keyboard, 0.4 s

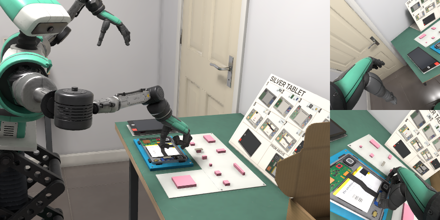R 51 601 1310, -7 100 -3, 94 7 32, 22, tips 16 23 106, 15 78 112, 7 44 75, -10 41 66, -21 39 59. L -201 327 1737, 0 100 0, -96 0 -29, 96, tips 15 12 123, 21 -106 124, 4 -106 125, -13 -107 122, -28 -104 102. Base. Camera 1494, 1 33 94, 100 -3 0

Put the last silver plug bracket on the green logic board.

R> d67 f2 w47 i1 e1 l2 x4 index 1 -4 -2
